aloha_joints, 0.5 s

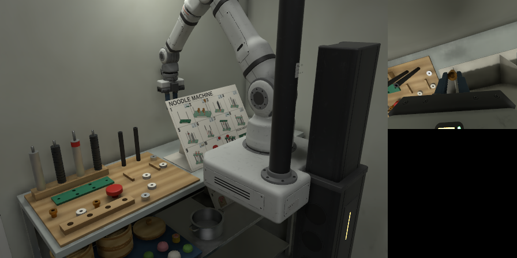R joints 4 35 101 0 45 7, 605 -40 206, 0 1 -100, -20 -98 -1, 22. Torso joints 589. Base. Camera -465 773 594, 70 -62 -35, -67 -74 -3
[0.075, 0.605, 1.757, 0.008, 0.777, 0.117, 0.20, 0.589, 0.000, 0.000, 0.000]

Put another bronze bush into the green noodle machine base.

[0.334, 0.551, 1.703, 0.010, 0.898, -0.247, 0.00, 0.589, 0.000, 0.000, 0.000]
